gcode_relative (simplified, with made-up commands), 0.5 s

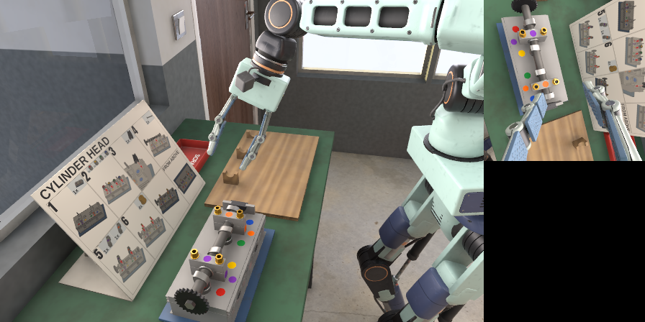R 572 126 272, 43 9 -90, 88 -26 39, 60. Base. Camera 532 778 688, 2 -83 -56, -100 1 -6

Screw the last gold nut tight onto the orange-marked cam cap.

M2
